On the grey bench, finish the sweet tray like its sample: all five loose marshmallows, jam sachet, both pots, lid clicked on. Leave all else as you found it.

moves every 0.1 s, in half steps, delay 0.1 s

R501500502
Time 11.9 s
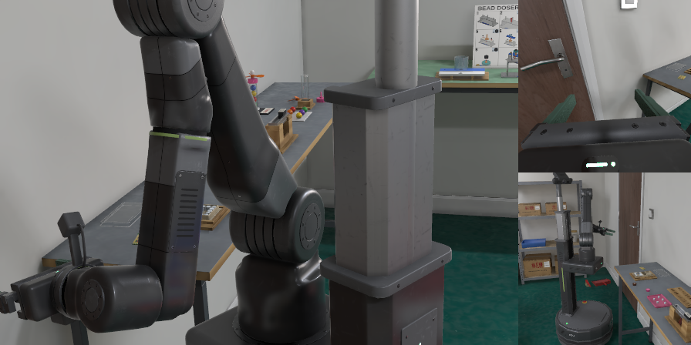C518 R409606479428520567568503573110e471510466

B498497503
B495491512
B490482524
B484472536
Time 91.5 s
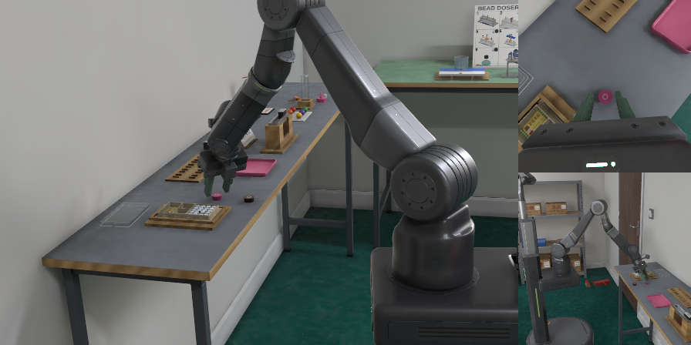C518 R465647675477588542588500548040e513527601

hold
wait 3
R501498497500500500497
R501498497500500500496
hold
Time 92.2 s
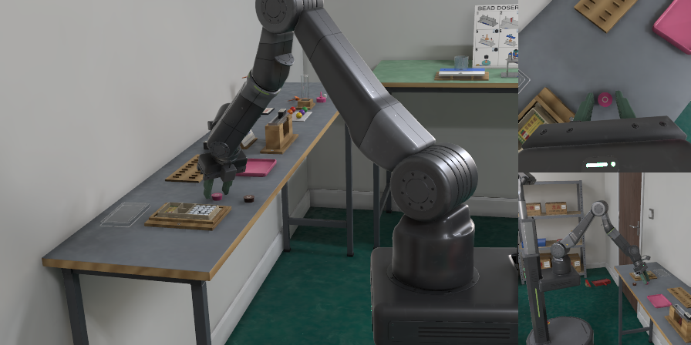C518 R464648676477588542588500548040e512528602

hold
hold
hold
R503498498502500499497
hold
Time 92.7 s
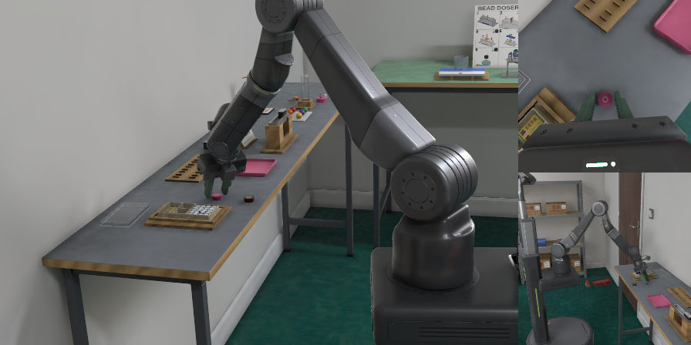C518 R464648676477587543588500548033e512528602

R502498499501500502497
hold
R501498497500500500497
hold
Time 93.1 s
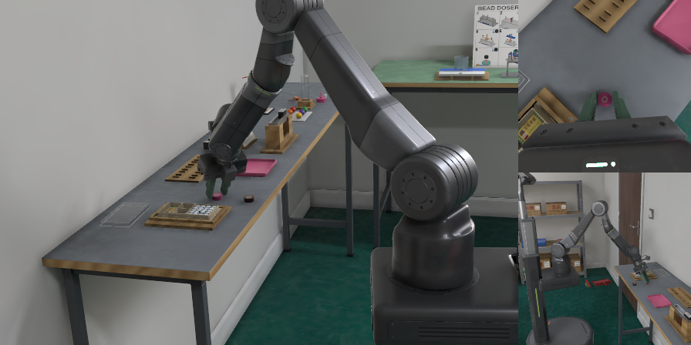C518 R464649676477587543588500548027e512528602

R501496497500500500497
R502496499
R502492499
R502482499500500500496
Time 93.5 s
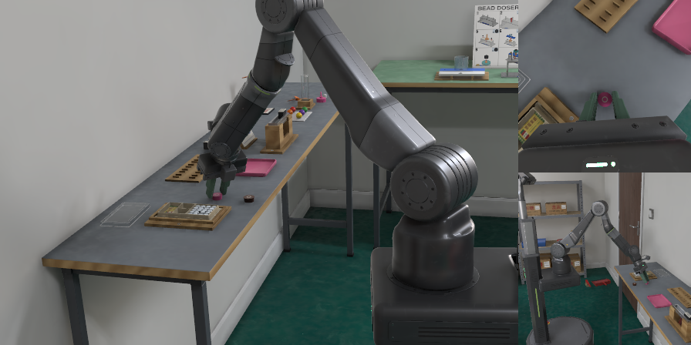C518 R464648676477587543588500548027e512528602

R498468494501498502509
R494458484
R482460466501494502500
R466464441501488502500
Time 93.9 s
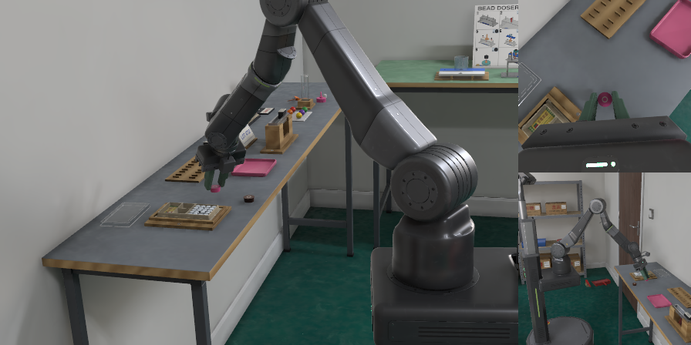C518 R463641674476587543587500549027e514524599

R456472423500486500500
R453478416500484500500
R452484417500482500500
R453490418500482500500
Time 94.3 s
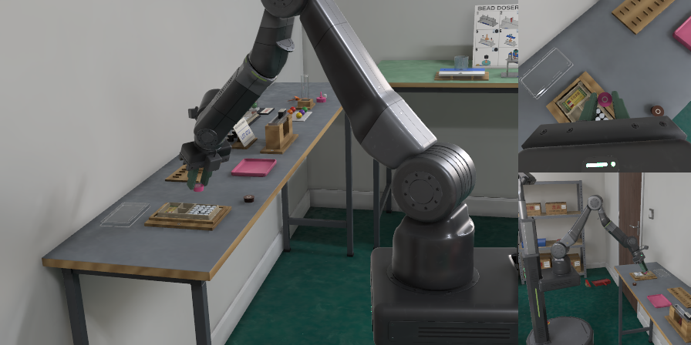C518 R453636657471587540581500558027e514519589

R461498430500486500500
R473510448499490498500
R484518469497494499500
R494522487
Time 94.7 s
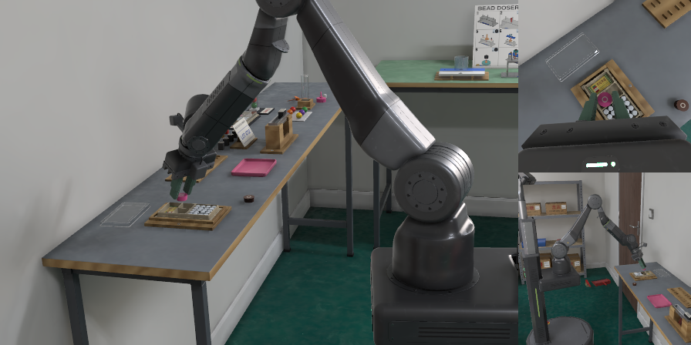C518 R445637644468587537575500566027e511518582

R501516494
hold
R502500499
hold
hold
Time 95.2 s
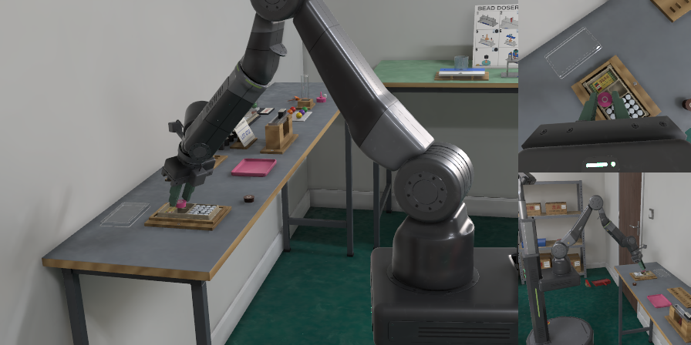C518 R445640643467587536575500566027e509520583

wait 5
R503498501
hold
hold
hold
R502504499
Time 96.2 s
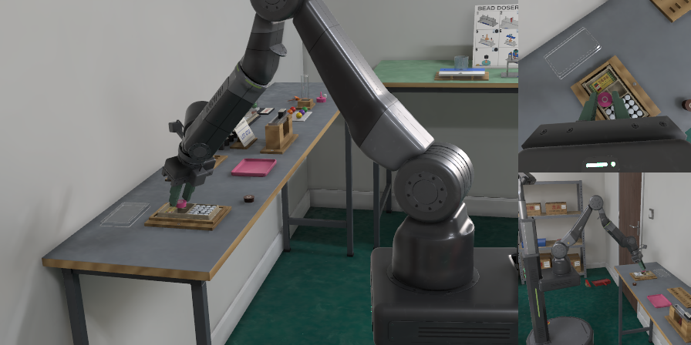C518 R445640644467587536575500566027e509520583

R500510500
R500512500
R501510497
R502510496
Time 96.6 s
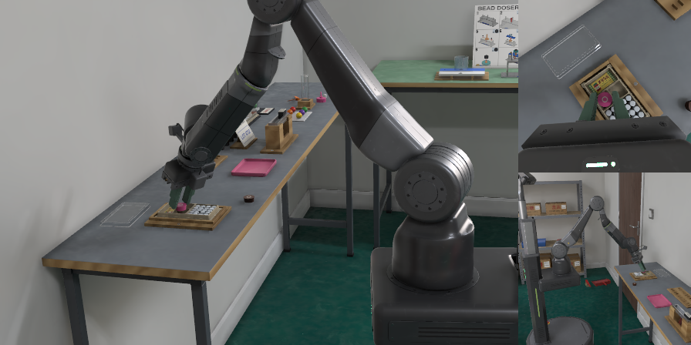C518 R445642644468587536575500566027e508521584

R502510499
hold
hold
hold
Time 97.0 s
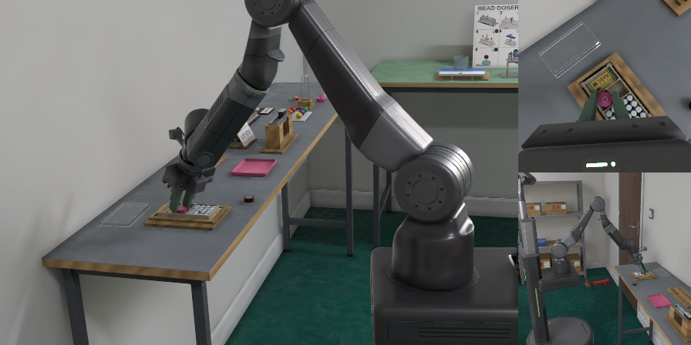C518 R445644644467587536575500566027e507522584

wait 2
R502498499502500499513
hold
R501498497500500500500
hold
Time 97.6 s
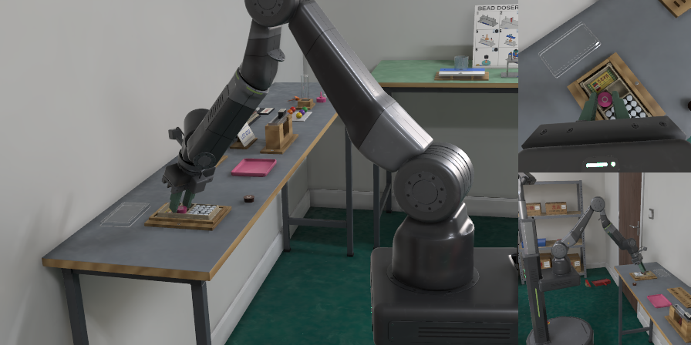C518 R445644644468587537575500566027e507522584

R502498499
hold
R503492498
R503480498
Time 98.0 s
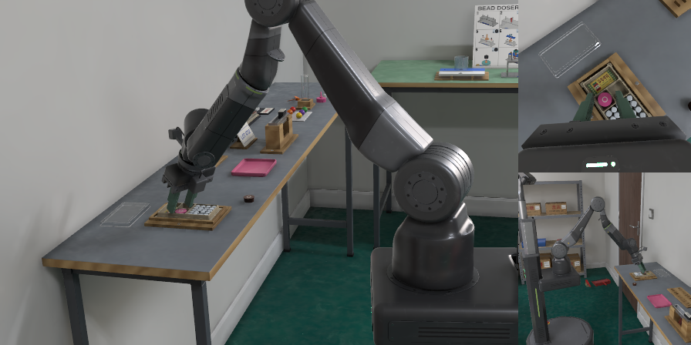C518 R445644644468587537575500566040e507522584

R511468502500502500500
R526462509500506500500
R552464521501514502500
R579474532500522500500
